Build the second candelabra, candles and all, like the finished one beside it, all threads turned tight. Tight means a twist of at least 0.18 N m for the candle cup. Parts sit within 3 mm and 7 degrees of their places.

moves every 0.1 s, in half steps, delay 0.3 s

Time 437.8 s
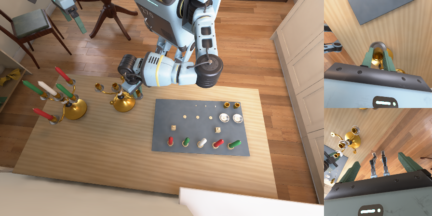C566 R402615398500600499428500570110e380592464 L465678345501600500440501420028e540616333

hold
hold
L500502500500544500500
L498502501500588500500
L498502501500606500500e500496500
L498502501499608498500
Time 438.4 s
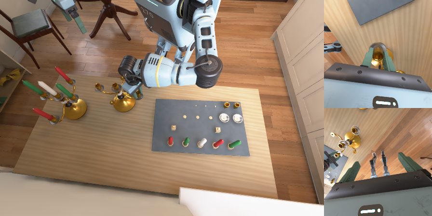C566 R402615397500600499428500570110e380593464 L465679345501600500437501423028e540617333

L498502501499608498500
L498502501499608498500
L499502503501608497500e497494499
L499502503499608496500
L499502503499608496500
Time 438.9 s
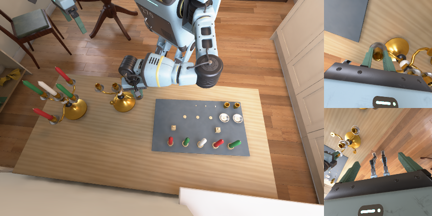C566 R402615397500600499428500570110e380592464 L465679345500600500400500509028e540617333

L499502503499606496500
L499502503499606496500e496494500
L501502502499608496500
L501502502499608496500
L501502502499608496500e498496501
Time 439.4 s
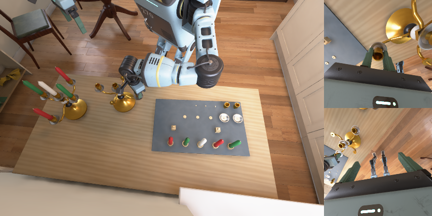C566 R402615397500600499428500570110e380593463 L465679345499600500454500589027e540616333

L501502502499608498500
L501504502499608498500
L501504502497606499500e496496500
L501504502497606499500
L501504502499606498500
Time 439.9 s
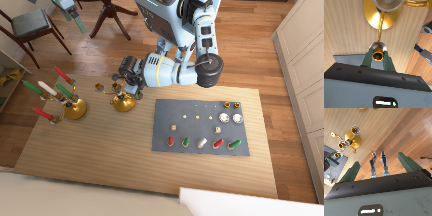C566 R402614397499600499428500570110e380592464 L465679345499600501541500591027e540615333

L501504502499608498500
L501504502499608498500e498496501
L501504502499606498500
L501504502499606498500
L500504500499608496500
